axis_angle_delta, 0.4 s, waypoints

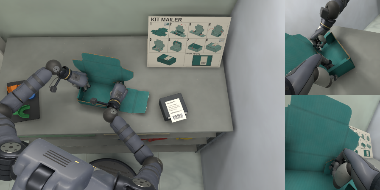R 572 41 45, 51 30 -81, 85 -27 44, 0, tips 21 44 80, 17 47 124, 6 44 74, -10 40 66, -22 39 60. L 514 207 39, 2 -2 -100, -10 99 -2, 3, tips 15 -33 124, 23 -51 124, 6 -52 124, -10 -43 56, -22 -41 51. Base. Camera 80 -228 1314, 35 9 -93, 26 -96 1

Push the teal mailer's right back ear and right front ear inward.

right position: -1.9 -2.8 0.0; rotation: 0.21 0.82 0.52 8.4; thumb: 0.0 0.0 0.1; index: -0.1 0.0 0.0; middle: 0.0 0.0 -0.1; ring: 0.0 0.0 0.0; little: 0.0 0.0 0.0
left position: -0.1 0.1 -1.3; rotation: -0.18 0.98 0.11 0.9; gripper: 0.0; thumb: 0.5 -3.8 -1.9; index: -0.4 1.5 -0.8; middle: -0.1 1.6 -1.0; ring: 0.0 0.1 0.0; little: 0.0 0.0 0.0
base: 0.0 0.0 0.0
